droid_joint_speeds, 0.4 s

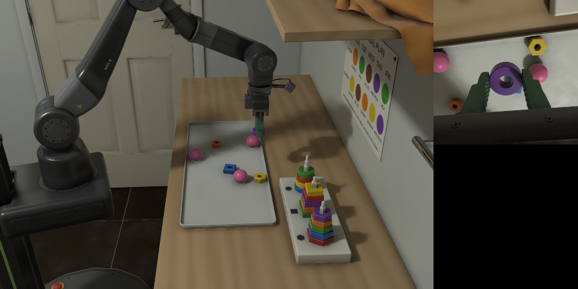R joints 0 46 71 0 63 18, 634 -68 945, 0 1 -100, -33 -95 0, 40. Torso joints 463. Base. Camera 154 -1232 1619, 25 83 -50, 95 -30 -3

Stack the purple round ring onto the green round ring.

[0.36, 0.20, -0.55, 0.00, 0.34, -0.31, 0.76, 0.000, 0.000, 0.000, 0.000]
